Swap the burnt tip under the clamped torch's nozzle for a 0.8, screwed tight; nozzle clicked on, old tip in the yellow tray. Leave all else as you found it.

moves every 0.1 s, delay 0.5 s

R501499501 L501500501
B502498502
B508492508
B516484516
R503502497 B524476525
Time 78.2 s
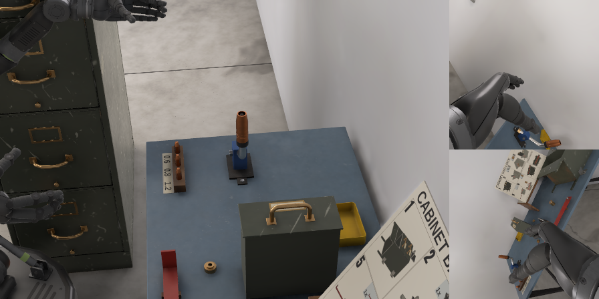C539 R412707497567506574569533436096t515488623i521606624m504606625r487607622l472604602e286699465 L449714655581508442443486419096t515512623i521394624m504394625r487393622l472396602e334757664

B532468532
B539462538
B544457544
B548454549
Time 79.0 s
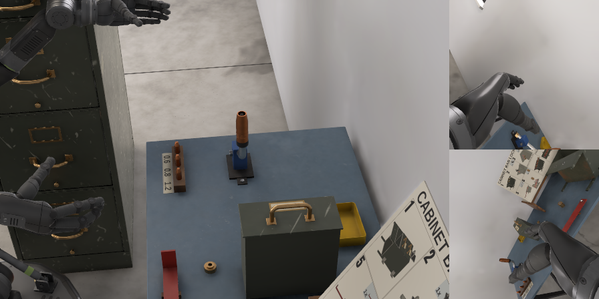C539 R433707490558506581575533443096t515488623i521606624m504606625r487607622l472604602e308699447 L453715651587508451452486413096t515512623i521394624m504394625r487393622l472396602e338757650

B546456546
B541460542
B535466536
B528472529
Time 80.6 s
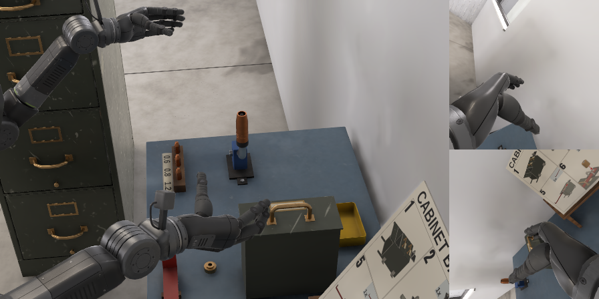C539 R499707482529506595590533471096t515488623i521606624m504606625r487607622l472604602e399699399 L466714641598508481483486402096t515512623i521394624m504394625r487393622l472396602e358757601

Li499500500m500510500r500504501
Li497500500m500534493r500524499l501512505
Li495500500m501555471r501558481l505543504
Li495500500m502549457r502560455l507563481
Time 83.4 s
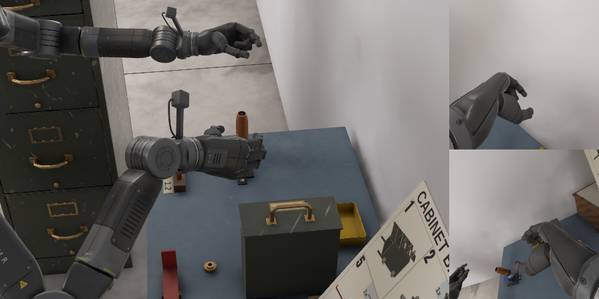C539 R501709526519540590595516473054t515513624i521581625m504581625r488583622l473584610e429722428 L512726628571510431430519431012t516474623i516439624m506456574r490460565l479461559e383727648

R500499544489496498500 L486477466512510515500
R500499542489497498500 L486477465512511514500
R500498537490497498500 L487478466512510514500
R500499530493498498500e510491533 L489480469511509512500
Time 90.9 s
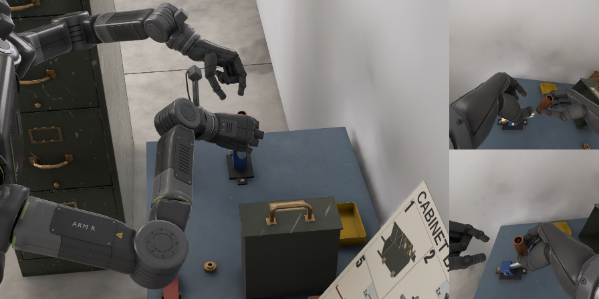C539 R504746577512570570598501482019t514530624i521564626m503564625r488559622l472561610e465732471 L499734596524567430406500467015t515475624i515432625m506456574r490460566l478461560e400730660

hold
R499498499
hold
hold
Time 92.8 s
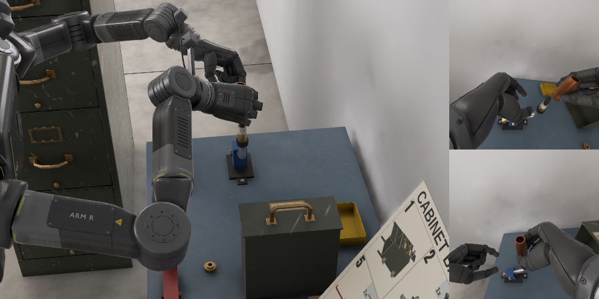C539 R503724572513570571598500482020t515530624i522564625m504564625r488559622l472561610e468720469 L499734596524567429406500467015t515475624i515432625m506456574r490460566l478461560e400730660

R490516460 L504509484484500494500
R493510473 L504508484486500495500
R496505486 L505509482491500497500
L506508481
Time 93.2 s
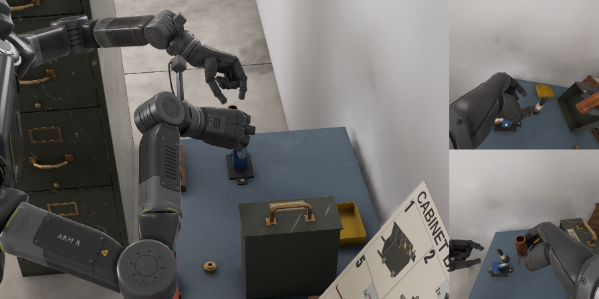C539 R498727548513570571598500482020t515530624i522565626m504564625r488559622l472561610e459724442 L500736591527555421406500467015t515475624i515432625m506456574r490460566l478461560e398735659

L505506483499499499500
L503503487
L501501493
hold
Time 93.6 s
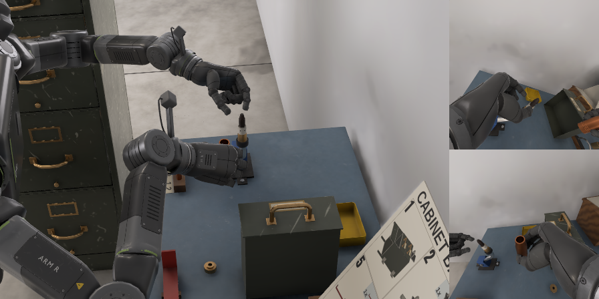C539 R494733535513569571598500482020t515529624i521564626m504564625r488559622l472561610e452726431 L502739586530538413405500467015t515475624i515432625m506456574r490460566l478461560e397741656

hold
hold
hold
hold
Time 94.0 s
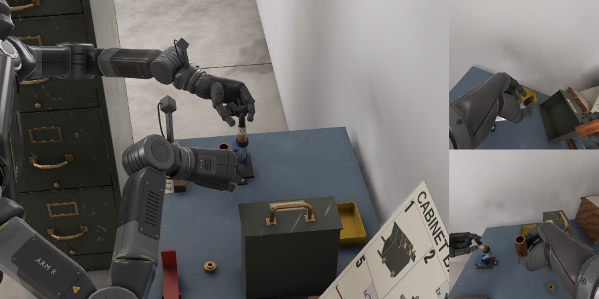C539 R494734534513570571598500482020t515529624i521564626m504564625r488559622l472561610e451726430 L504741579531534411406500467015t515475624i515432625m506456574r490460566l478461560e400747652

hold
R499500500
Rm500495498 L498499500
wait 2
Rm501495498
Lt500497500i500503500
L500498499t500495500i500505500
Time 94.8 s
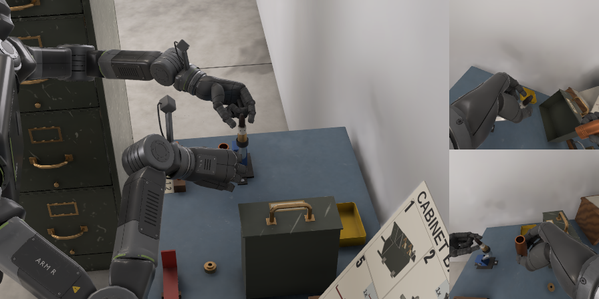C539 R494734534513570571598500482020t515529624i521564626m504564625r488559622l472561610e451726430 L504741579531534411406500467015t515475624i515432625m506456574r490460566l478461560e400747652

L500497499t500495500i500505500
Lt500495500i500505500
Lt500496500i500505500
L498498500500499500500t500496500i501505500
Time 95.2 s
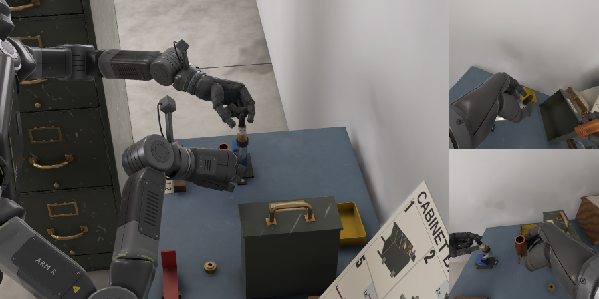C539 R494734534513570571598500482020t515529624i521564626m504564625r488559622l472561610e451726430 L504742579531534411406500467015t515474624i515433625m506456574r490460566l478461560e400747652

L498498499500498500500t500496500i501506500
L498499498500495500500t500498500
L497499498500491500500t502485495i503516494m500500498r500500499l501500499
L496499497500486500500t504470486i506530484m500500497r500500497l501500497
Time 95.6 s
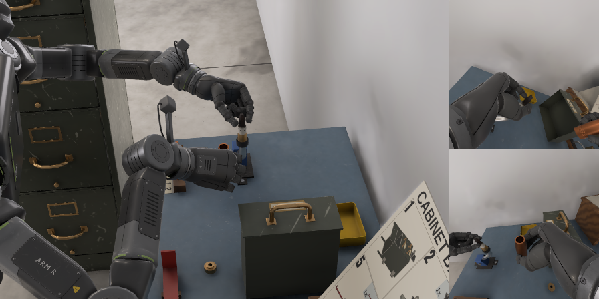C539 R494734534513570571598500482020t515529624i521564626m504564625r488559622l472561610e451726430 L504741579531534411406500467007t515469624i515438626m506456574r490460566l478461560e400747652

L496499497500482500500t506459477i509540473m500500497
L495498497500479500500t505461478i508539474m500500497r500500497l501500497
L495499497500479500500t506461478i509540474m500500497r500500497l501500497e503530468
L496499497500478499500m500500497r500500497e505527467
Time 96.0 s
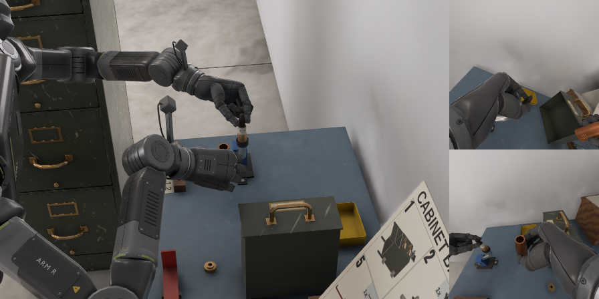C539 R494734534513570571598500482020t515529624i521564626m504564625r488559622l472561610e451726430 L504741579535534413407500463003t515466625i516442626m506456574r490460566l478461560e400748651

L497499498500478499500t507464480i509542473m500500497r500500497l500500498e507524465
L497499498500478500500i509542472m500500497r500500497l500500498
L497499498500479500500
L497499498500479500500m500500497r500499498l500499498
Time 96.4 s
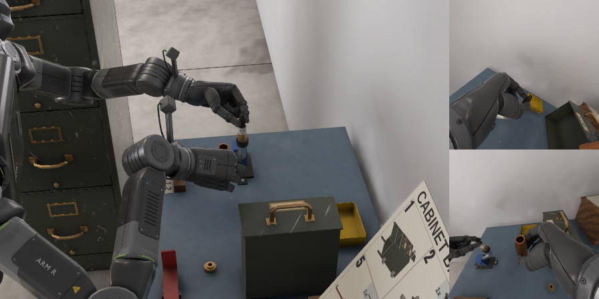C539 R494734534513570571598500482020t515529624i521564626m504564625r488559622l472561610e451726430 L503741578555535424419500442000t514462623i516442626m506456571r490460563l479461556e399759643

L497498498501478500500
L497498498501478500500
L498499498501478499500t508466481m500499498r499499499l500499499e516506465
L497499498500479499500e520498476
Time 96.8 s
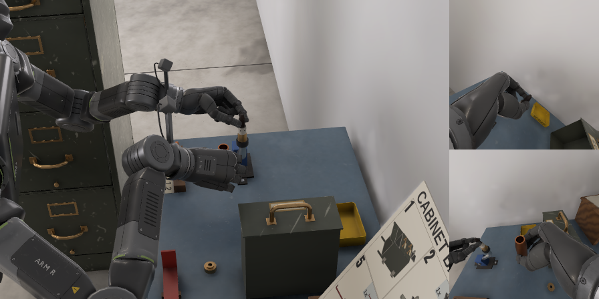C539 R494734533513570571598500482020t515529624i521564626m504564625r488559622l472561610e451726430 L503741578574534442438500421000t513461622i516441626m506456567r491460559l479461554e401768629

R499498501 L497498498500480499500e521494481
L498498499500486500500i509543472m500500499r500499499l500499499
hold
hold
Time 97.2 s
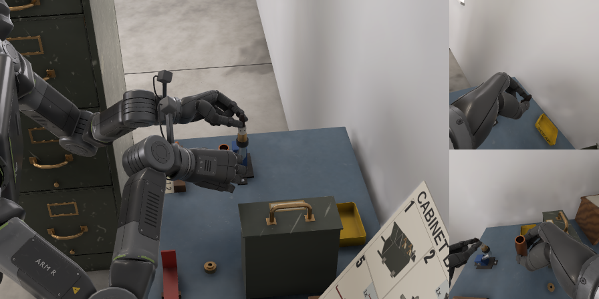C539 R494734533513570571598500482020t515529624i521564626m504564625r488559622l472561610e451726430 L503741577587535465462500407000t514461622i516441626m506456565r491460558l479460552e406774614

Lr500498499
hold
Lt504481492i504524489r500499500
L498498502500501501500t500501500i500501500r500501500
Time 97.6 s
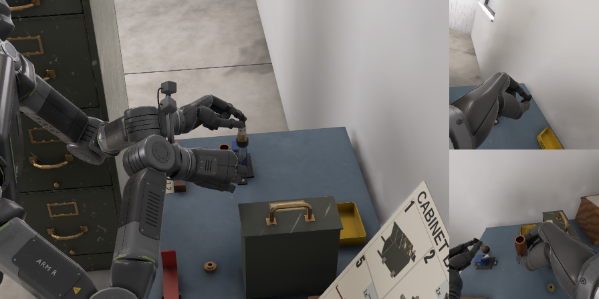C539 R494734533513570571598500482020t515529624i521564626m504564625r488559622l472561610e451726430 L503741577593534485484500401000t514461623i516441626m506455563r490459557l478459551e413774605

L499498502501503504500i500499500
L499497502502505507500t500501500i500498500r500501500
L500497502502507510500t500500499i500498499
L501496502503510514500t501501499i500497499
L501496502504511516500t501506500i499495499m500501504r500501502l501502502e516486509
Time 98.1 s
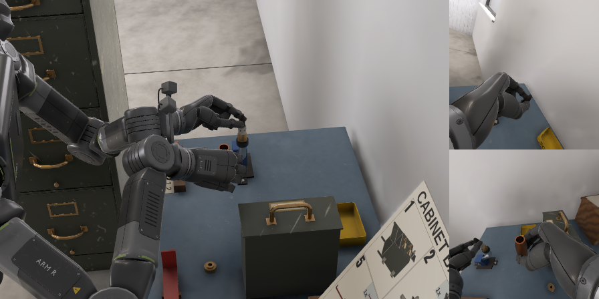C539 R494734534513570571598500482020t515529624i521564626m504564625r488559622l472561610e451726430 L503741577593535485485500401000t514462623i516441626m506455563r490457556l478458551e413773605

L501495502505512517500t501507501i499496500r500502506l500502505
L501496502506512517500m500501508r500501505l500501504
L502496501506512517500t500502501m500500505l500501506
L502496501507511517500i500501500m500500504r500500502
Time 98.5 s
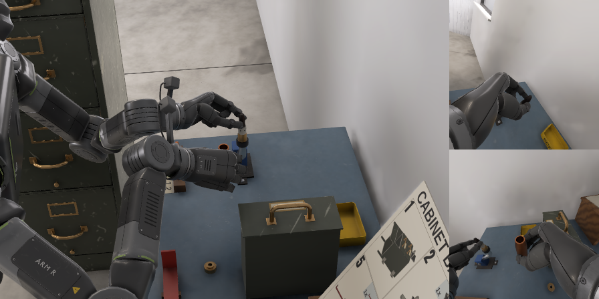C539 R494734534513570571598500482020t515529624i521564626m504564625r488559622l472561610e451726430 L503741577589542481479500402003t514465623i516439626m506455563r490458556l478458551e414772606

L502496501507511516500m500500502r500500502l501500504
L502496500508511516500m500500502
L502496500509512516500m500500502r500500502
L502496500510512515500m500500502r500500502
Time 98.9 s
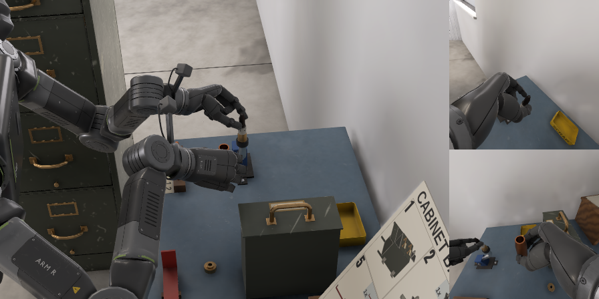C539 R494734534513570571598500482020t515529624i521564626m504564625r488559622l472561610e451726430 L503740578571564471463500407011t515471624i515434625m507456569r490460561l478460555e422765609

L502496499510512514500m500500502e517470516
L502497499510511514500r500500502e518458530
L502497500511511514500e517451533
L502498501511511514500e515455524
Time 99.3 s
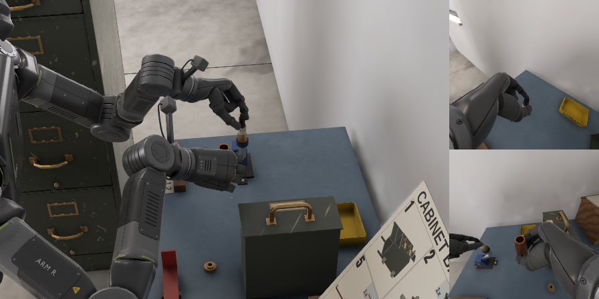C539 R494734534513570571598500482020t515529624i521564626m504564625r488559622l472561610e451726430 L503740578554579470451500413011t515471624i515435625m507456572r490460563l479461559e428760610

L502497499512511513500e513461514
L502498498512511513500e512465507
L501498498513511512500e511468503
L501498498512511510500
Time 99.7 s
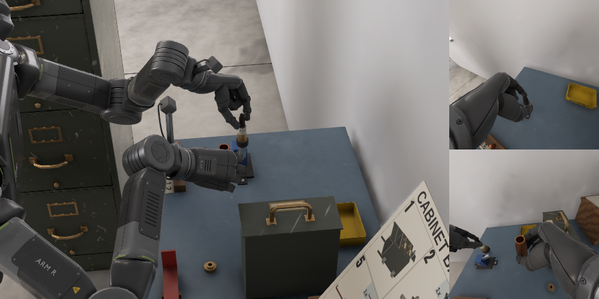C539 R494734534513570571598500482020t515529624i521564626m504564625r488559622l472561610e451726430 L504740577533591475438501422011t515471624i515435625m507457574r491460565l479461560e435749615

L500498498509509508500e507481499
L500498499506506505500
hold
hold
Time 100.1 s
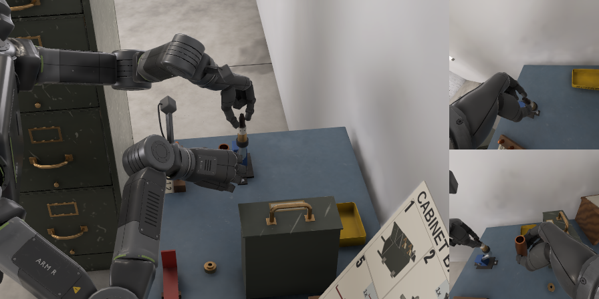C539 R494734534513570571598500482020t515529624i521564626m504564625r488559622l472561610e451726430 L504740577513598487427500432011t515471624i515435625m507456574r491460566l479460560e440733622

hold
L499499500500499500500t500496500i500504500
Le500497500
L499499500500498500500i500505500
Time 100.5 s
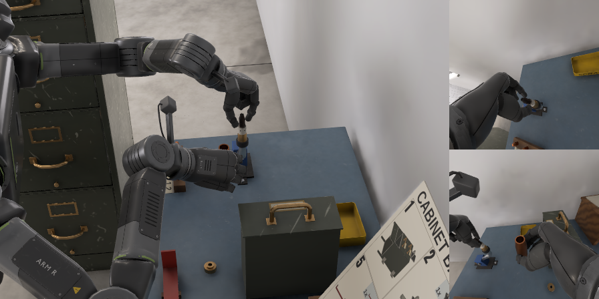C539 R494734534513570571598500482020t515529624i521564626m504564625r488559622l472561610e451726430 L504739577500600500419500441011t515471624i515435625m507456574r491460566l479460560e443724622

L498499500499497500500t500497500i500505500e500493503
L498499500499495500500t500497500i500505500e502489503
L499499500500492500500t500497501i500501500e503483503
L499499500500488500500t500496500e504475501
L498499500500482500500t501497499i501507498e505465499
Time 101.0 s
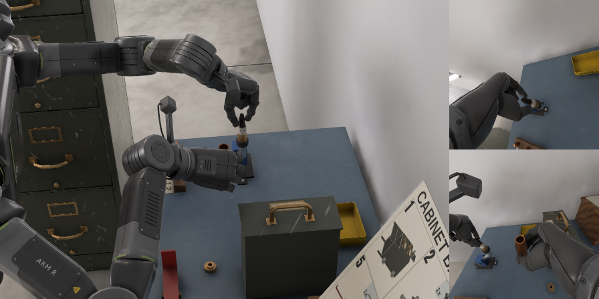C539 R494734534513570571598500482020t515529624i521564626m504564625r488559622l472561610e451726430 L504739577500600500419500441007t515469624i516438625m507456574r491460566l479460560e443724621

L498499500500475500500t501493497i502512496m500500497r499500497l500500498e507455493
L499499500500467500500t502489496i503516495e509449484
Rt503515496 L499499500500456500500t501489496m500500497r500500497l500500497e510443471
L498499500500445500500m500500497r500500497e510443457
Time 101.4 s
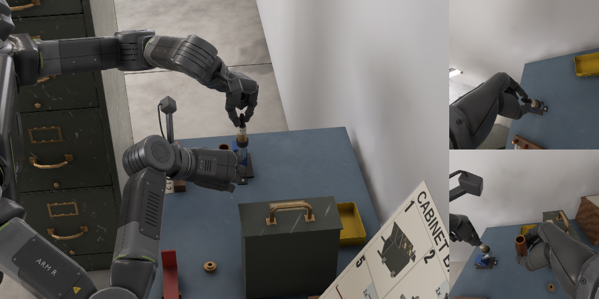C539 R494734534513570571598500482020t515529624i521564626m504564625r488559622l472561610e451726430 L504740577500600500423500436003t515466624i515440626m507456574r491460566l479460560e444720622

L498498500500438500500m500500497l501499498e509450446
L498498500500438500500m500500497r500500497l501499498e506464444
L498498500500449500500m500500497r500500497l501499498e503478452
L498498500499463500500e502488464
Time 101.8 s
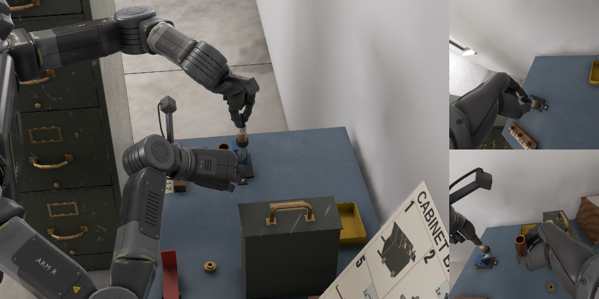C539 R494734534513570571598500482020t515529624i521564626m504564625r488559622l472561610e451726430 L504740577500600500447500415001t515465624i516441626m507456572r490460564l479460558e446704620

L498498500499480500500i501513495m500500497r500499497l500500498
hold
Lt502488496m500500497l500500498
hold
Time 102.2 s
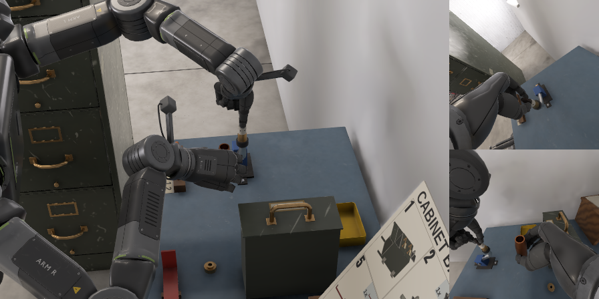C539 R494734533513570571598500482020t517529624i521565626m504564625r488559622l472561610e451726430 L504740577500600500519500402001t515465624i517442626m507456568r490460561l479460555e449685602

Lm500499498r500499499l500499498
Rt501515495 L499498500500502500500t500494498i501507498m500499500l500500499
L499498500500506500500t499500500i500501500m500500501r500500501l500500501
L499498500500511500500t499501500i500499500r500501501
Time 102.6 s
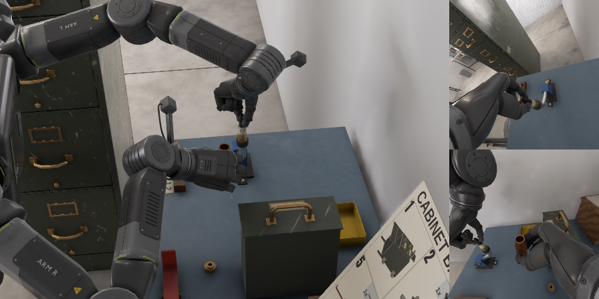C539 R494734534513570571598500482020t517529624i521565626m504564625r488559622l472561610e451726430 L504740577500600500552500415001t515465624i516442626m507456565r490459558l479459553e450682593

L498498500500516500500t499502500i500499500
L499499501500526500500t500503500i500499499
L499499501499538500500t500503500i500498499e489479522
L499499502499550500500i500497499
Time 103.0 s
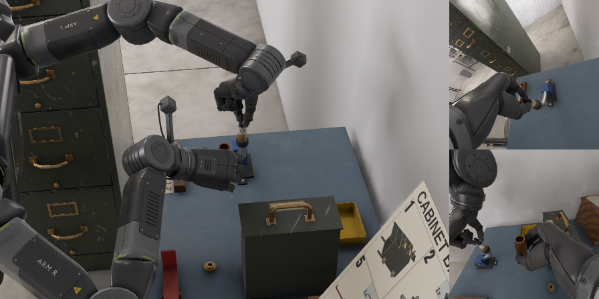C539 R494734534513570571598500482020t517529624i521565626m504564625r488559622l472561610e451726430 L504740577500600500551500414002t516465624i516442626m507455563r490458557l478459551e450682593

L498498502500557499500
L498499501500561499500i499498500m500500502r500500501l500501501e480484545
Rt500515496i499488496 L499499500500562500500m500502504r500500502l501502503
L499499500500563500500t500501500m500503505r499499504e475495550
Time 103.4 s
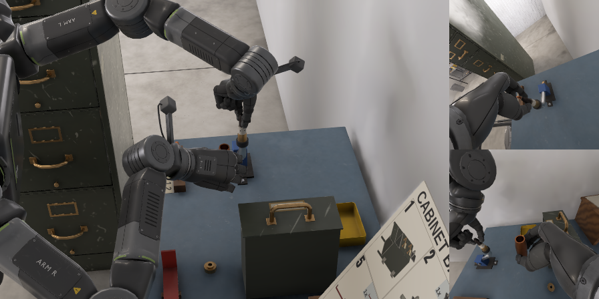C539 R494734533513570571598500482020t516529624i521565626m504564625r488559622l472561610e451726430 L504739577500600500532500405005t515467624i516439626m507456564r490459558l478459553e449679596

L498500501500563500500m499500506r500500504l501502503
L498499501499562500500r500500504l500500502e474510550
L498499501499560500500m500499504r500500502l500500502
L499499501499556500500m500500502r500500502l500500502
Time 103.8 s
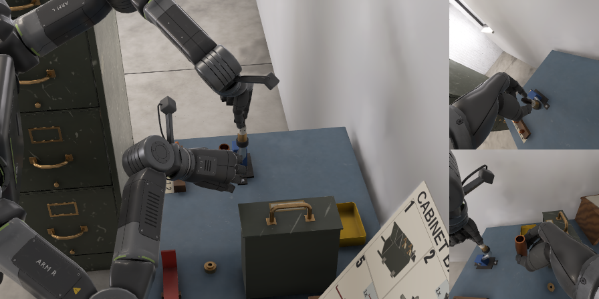C539 R494734533513570571598500482020t516529624i521565626m504564625r488559622l472561610e451726430 L504739577500600500461500408008t515469624i515437625m507456565r490459558l478459553e442671610

L499500501500550500500m500500502r500500502e485521529
L500500501500545500500l500500502
L500499500499544499500
L500499500499544500500m500499501r500501501e503537511
